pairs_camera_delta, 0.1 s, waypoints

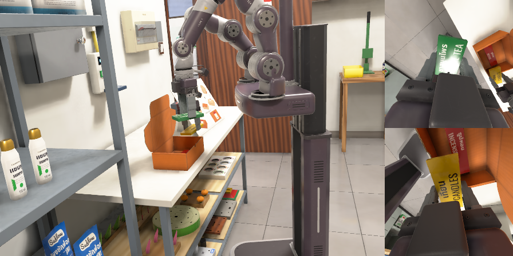R -1 -3 1603, 17 94 29, -88 1 48, 54. L -16 -55 1234, 9 96 26, -44 -20 88, 56. Base. Camera 1339, -9 -96 -27

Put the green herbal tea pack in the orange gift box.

R: position x=-35 y=+29 z=-40 rotation rx=-2.5 ry=-9.0 rz=+2.1 grip=-10 | L: rotation rx=+0.1 ry=-0.5 rz=-0.1 grip=-10 | base forward=+0 left=+0 turn_left=+0.1
